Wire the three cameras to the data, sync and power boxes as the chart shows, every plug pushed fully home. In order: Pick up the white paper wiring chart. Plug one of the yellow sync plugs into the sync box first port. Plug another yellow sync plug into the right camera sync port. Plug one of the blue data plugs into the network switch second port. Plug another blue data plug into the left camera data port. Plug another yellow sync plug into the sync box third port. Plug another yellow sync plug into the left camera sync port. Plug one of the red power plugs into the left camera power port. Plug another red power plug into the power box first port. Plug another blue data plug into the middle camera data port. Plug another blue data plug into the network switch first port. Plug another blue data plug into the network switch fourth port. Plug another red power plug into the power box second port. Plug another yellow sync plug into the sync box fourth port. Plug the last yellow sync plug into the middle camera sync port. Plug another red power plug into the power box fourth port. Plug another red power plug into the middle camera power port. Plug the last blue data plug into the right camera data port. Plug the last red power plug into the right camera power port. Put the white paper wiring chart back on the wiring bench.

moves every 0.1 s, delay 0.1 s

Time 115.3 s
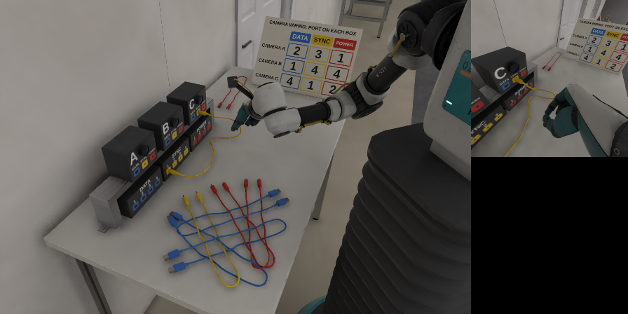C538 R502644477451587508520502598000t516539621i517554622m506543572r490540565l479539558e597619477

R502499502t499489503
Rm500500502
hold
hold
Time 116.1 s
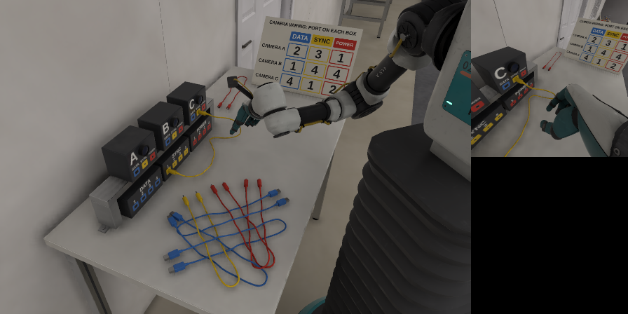C538 R501644475451587508521503598011t515528625i515565626m506543574r490540566l479539560e596619473

B525530493
B531536491
R502499500 B536543489
B540548488
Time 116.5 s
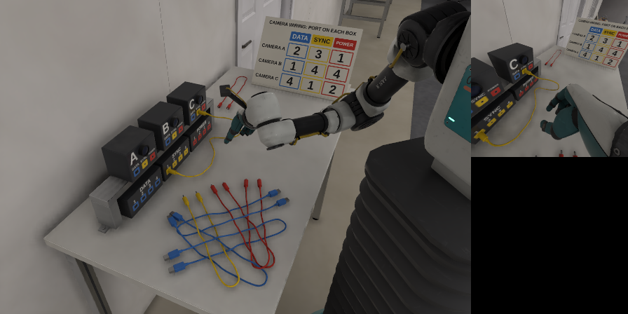C538 R495644457451587510524503597011t515528625i515565626m506543574r490540566l479539560e591620456

B543551487
B546553486
B547555486
B546555486
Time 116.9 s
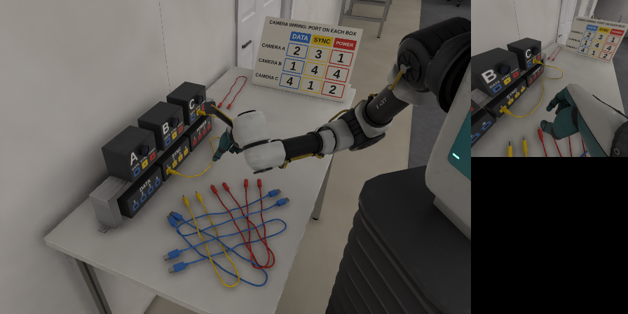C538 R488644438451587511527502596011t515528625i515565626m506543574r490540566l479539560e583619431

B545553487
B543550487
B540547488
B536543489
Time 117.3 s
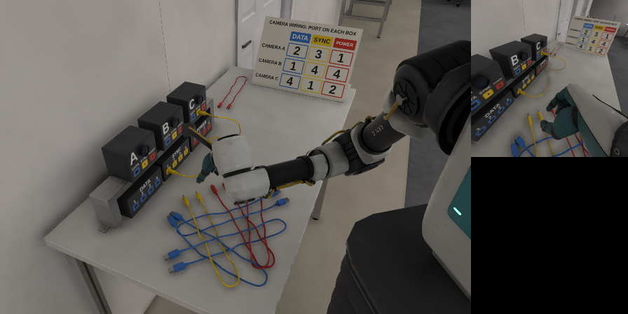C538 R479644417452587513530502595011t515528625i515565626m506543574r490540566l479539560e574619407

B531537491
B526531492
R504499503 B520524494
B513516496
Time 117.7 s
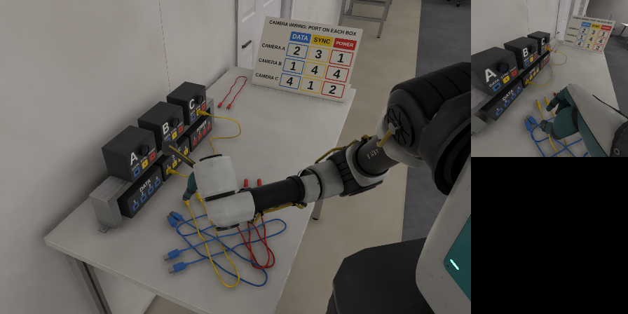C538 R473644403452587514533502594011t515528625i515565626m506543574r490540566l479539560e568618392

B506508498
hold
hold
hold
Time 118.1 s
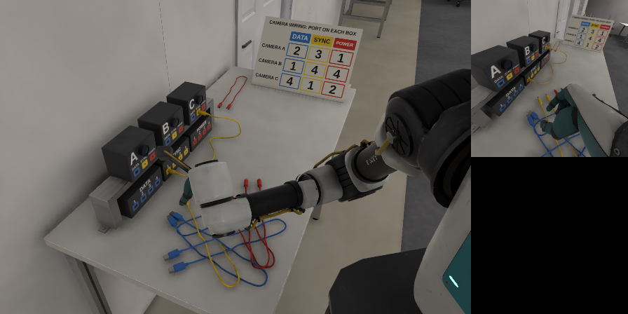C538 R473644403452587514533503594011t515528625i515565626m506543574r490540566l479539560e567618390

hold
hold
hold
hold
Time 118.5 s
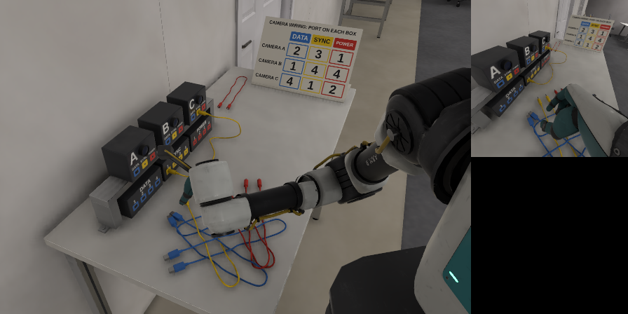C538 R473644402452587515533502594011t515528625i515565626m506543574r490540566l479539560e567619389

hold
R505501501501504501500
R507504501502508502500
R509507500502511503500
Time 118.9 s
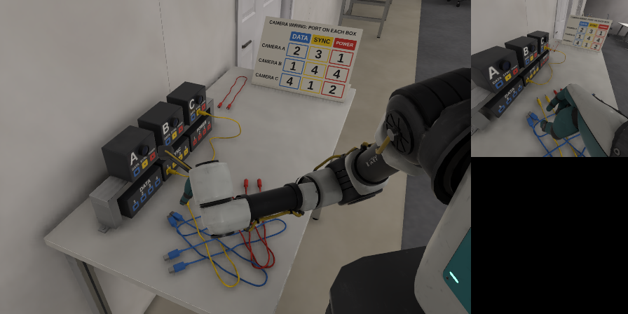C538 R474645402452586519539502592011t515528625i515565626m506543574r490540566l479539560e567621387

R510509501502513503500
R508514504503515503500
R504520507503515502500
R497525509501511500500
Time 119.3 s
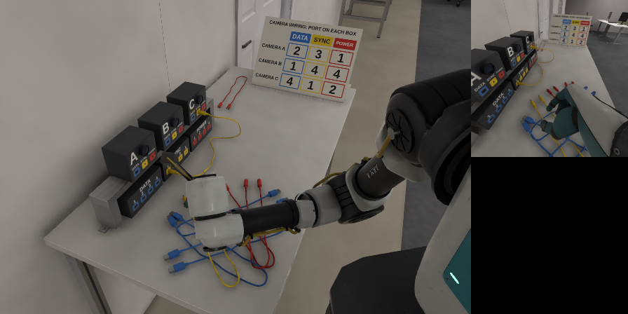C538 R476651404454584529554500584011t515528625i515565626m506543574r490540566l479539560e565626378

R491527510500506500500
R489525509500502500500
R491521508
R496512505
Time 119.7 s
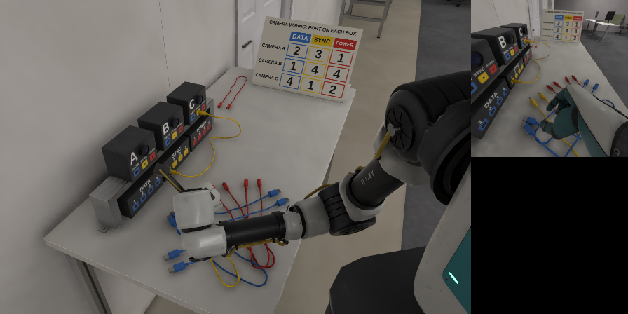C538 R472661408456584532559500581011t515528625i515565626m506543574r490540566l479539560e561627375

R500504502
hold
R502499500
hold
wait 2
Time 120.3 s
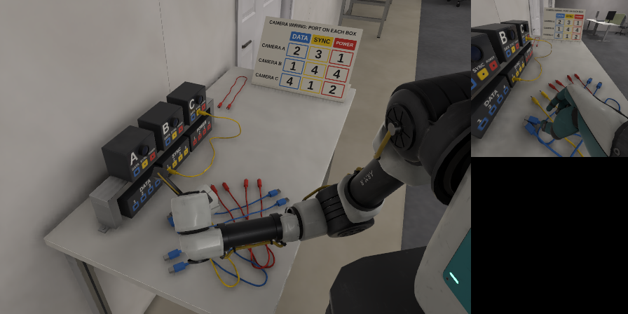C538 R471662409456584532559500581011t515528625i515565626m506543574r490540566l479539560e560627374

R499510502
R497520504
R496525504
R497521503
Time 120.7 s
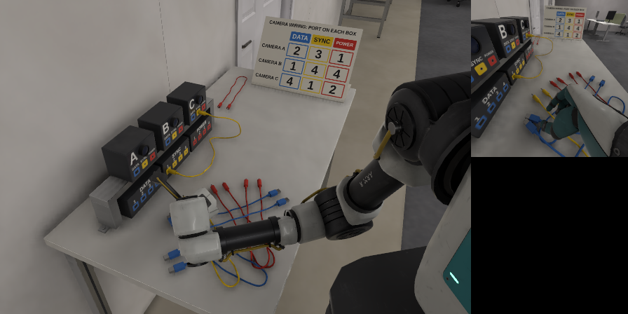C538 R469670410456584532559500581011t515528625i515565626m506543574r490540566l479539560e559628372

R499517501
R501513500
R501507501
R499502503
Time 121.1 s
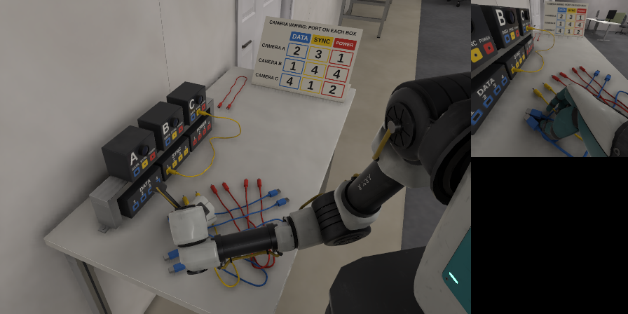C538 R468674410456584532559500581011t515529624i515565626m506543574r490540566l479539560e558629370

R497501505
R494501506
R492500507
R492501507t500499500
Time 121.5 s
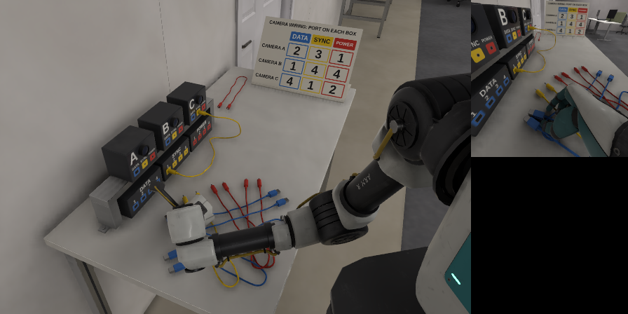C538 R466674412455584532558500581010t515529624i515565626m506543574r490540566l479539560e555628371

hold
hold
R501501500
Rt501497501
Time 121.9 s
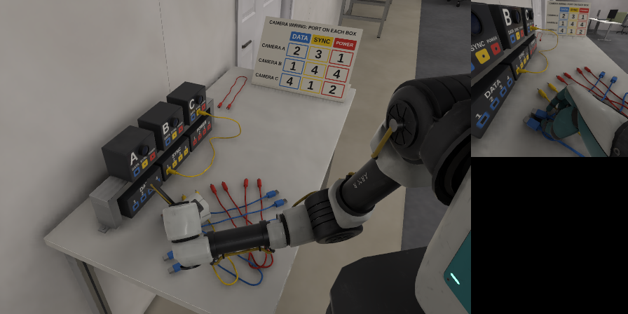C538 R465674413455584532558500581010t514530624i515565626m506543574r490540566l479539560e554628371

hold
hold
hold
R500501501
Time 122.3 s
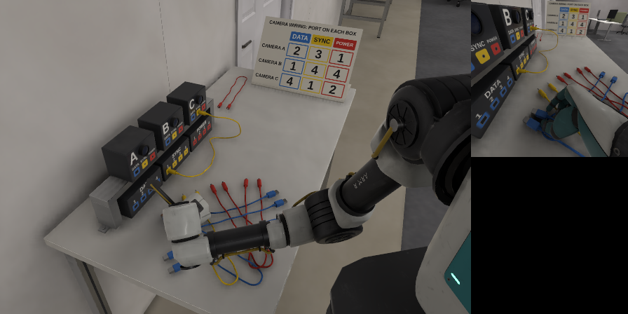C538 R465674413455584532558500581010t515530624i515565626m506543574r490540566l479539560e554628371

R499501502t501496501
R498501503
R498501502
hold
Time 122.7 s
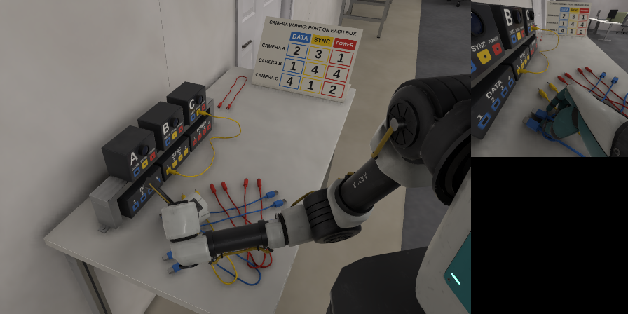C538 R464674414455584532558500581011t515529624i515565626m506543574r490540566l479539560e553628371

Rt501496501
hold
Rt500504500i500494500
hold
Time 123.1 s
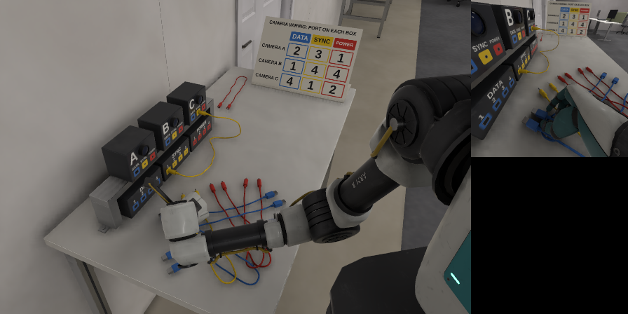C538 R464674414455584532558500581010t515529625i515564626m506543574r490540566l479539560e552628371

Rt500505500i501493500
R502502501t500506500i501493500
Ri500498500
Rt500507498i501492498r500500499
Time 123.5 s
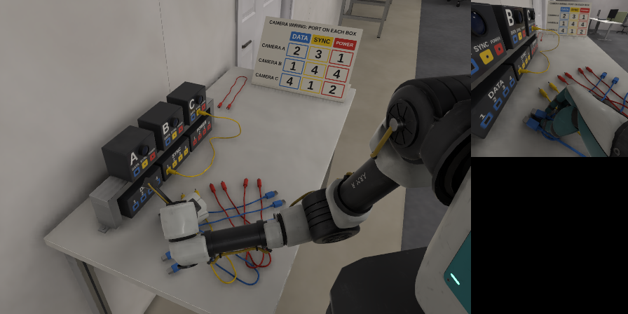C538 R463674414455584532558500581005t515531625i516559627m506543574r490540566l479539560e552628371

Rt501516495i503484494m500500497r500500497l500500498
Rt502523492i504477491l501500497
Rt502524491i504477490m500500497r500500497
Rm500500497r500500497l501501497
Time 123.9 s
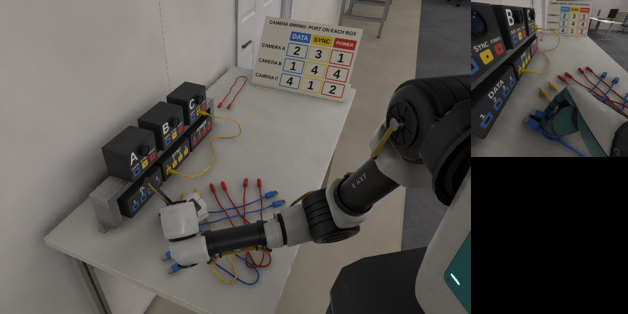C538 R463674414455584532558501581003t515532625i518556626m506543571r490540563l479539557e552628371

Rm500500497r500500497
Rt502524492m500500497r500500497l500500498
Rm500500497r500500497l500500498
hold
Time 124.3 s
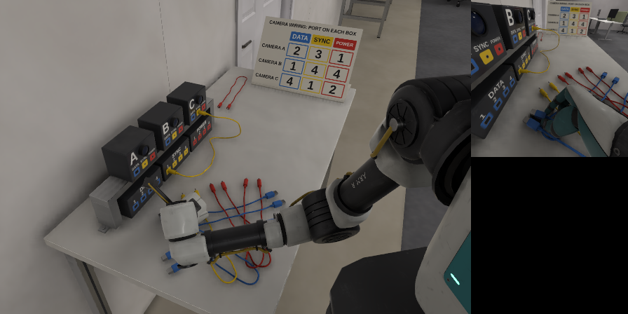C538 R463674414455584532558501581003t515532625i517556626m506544567r490540560l479540554e552628371

Rm500500497r500501497l500501498
R503501501
R502498501
R502495501m500501498r499501499l500501498
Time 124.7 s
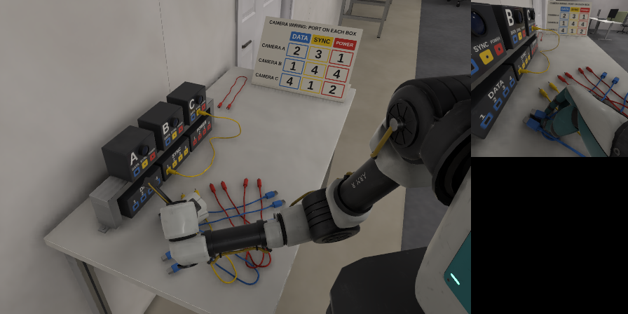C538 R463674414455584532558501581003t515532625i517556626m506544565r491541557l479541552e552628371

R500493505
R497494509
R495497511r500502499
R496501510
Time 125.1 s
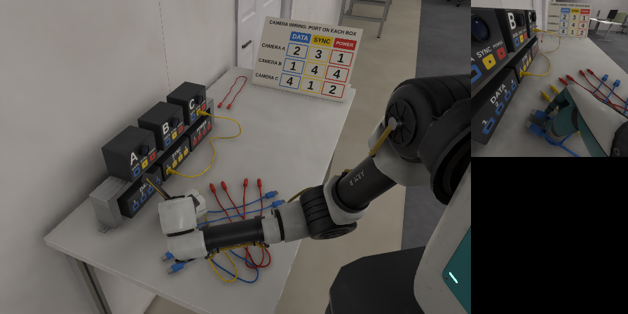C538 R462673417456584532559500581003t515532625i517556626m506545563r490542556l478542551e551627373

R497503507
R500503505t502518494i503483493
R501501502t501506498i501494498
Rt500499500i499501500r500499500
